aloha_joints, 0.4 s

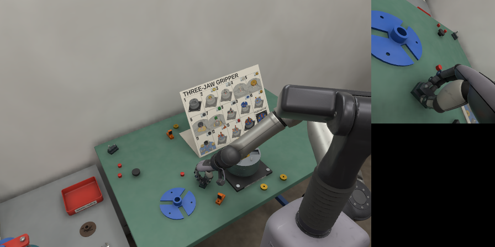R joints 118 29 43 117 -128 -32 80, 474 -1 875, 1 0 -100, 84 54 1, 15, tips 13 25 104, 20 52 106, 6 53 105, -8 34 56. Torso joints 753. Base. Camera -87 348 1721, 68 -35 -64, -49 -87 -5
[2.065, 0.505, 0.751, 2.035, -2.239, -0.552, 1.388, 0.18, 0.013, 0.025, 0.104, 0.020, 0.052, 0.106, 0.006, 0.053, 0.105, -0.008, 0.034, 0.056, 0.753, 0.000, 0.000, 0.000]

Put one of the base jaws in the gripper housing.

[2.066, 0.504, 0.751, 2.035, -2.238, -0.551, 1.388, 0.00, 0.015, 0.045, 0.097, 0.018, 0.042, 0.102, 0.005, 0.042, 0.101, -0.008, 0.034, 0.054, 0.753, 0.000, 0.000, -0.001]
